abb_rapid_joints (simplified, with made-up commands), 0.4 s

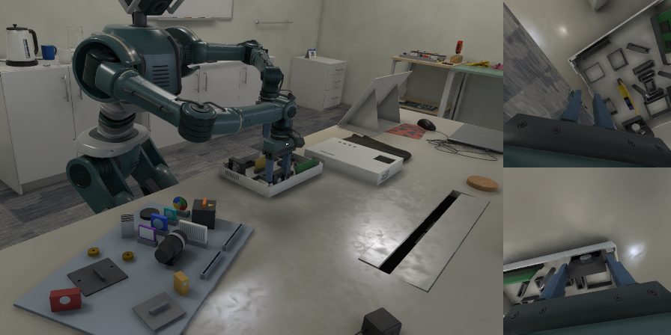R joints 74 12 -81 75 -107 90 86, 509 -23 61, 1 -1 -100, -42 -91 0, 68. L joints 89 54 -96 116 86 -84 83, 403 212 109, 0 0 -100, 35 -94 0, 22. Torso joints 332. Base. Camera 738 -1168 578, -24 89 -40, 95 29 7
T_ROB_R: MoveAbsJ [73.5,12.3,-81.4,74.8,-107.4,90.4,86.1], v10, fine, tool0;
T_ROB_R: g_MoveTo 68.1;
T_ROB_L: MoveAbsJ [88.6,53.8,-95.9,116.2,86.3,-84.1,83.3], v10, fine, tool0;
T_ROB_L: g_MoveTo 22.5;
Set_torso [331.8];
Set_base [0.0,0.0,0.0];

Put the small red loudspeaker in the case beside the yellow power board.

T_ROB_R: MoveAbsJ [75.6,22.8,-78.9,84.9,-104.6,94.0,86.1], v200, fine, tool0;
T_ROB_R: g_MoveTo 64.1;
T_ROB_L: MoveAbsJ [88.2,43.6,-95.2,111.8,86.6,-84.5,89.1], v150, fine, tool0;
